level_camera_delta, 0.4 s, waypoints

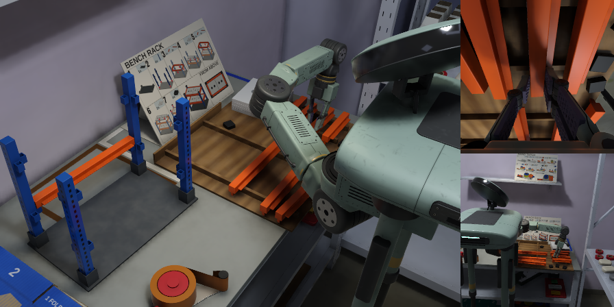R 302 980 1379, -14 97 -20, 81 0 -58, 22. Base. Camera 1043, 1 63 78, 100 -2 0

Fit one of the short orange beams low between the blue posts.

R500490500500500500490 B500500500
